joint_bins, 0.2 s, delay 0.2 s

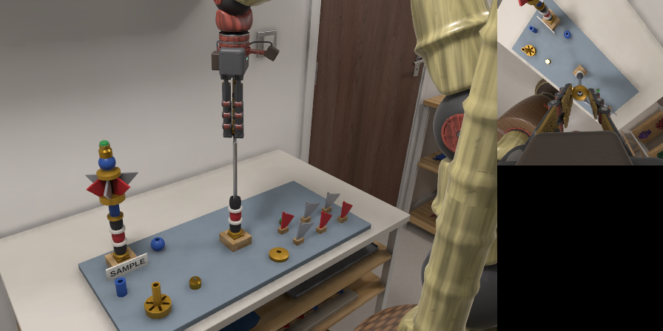R joints -3 9 11 86 0 73 -46, 595 33 1122, 0 0 -100, 75 -66 0, 34. Torso joints 135. Base. Camera -172 520 1471, 74 -51 -44, -56 -83 1

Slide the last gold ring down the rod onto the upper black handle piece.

128 126 131 133 128 120 128 60 128 128 128 128
